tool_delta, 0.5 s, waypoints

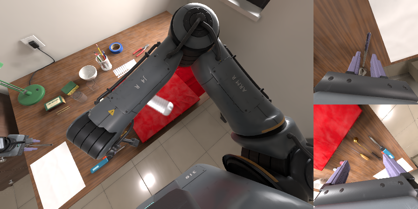R -192 500 26, -23 97 0, -1 0 -100, 94. L -699 639 0, -12 99 0, 2 0 -100, 30. Base. Camera 1434, 0 93 36, 100 0 0

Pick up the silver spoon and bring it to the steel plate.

R500499500 L503500540500500498500 B500500500
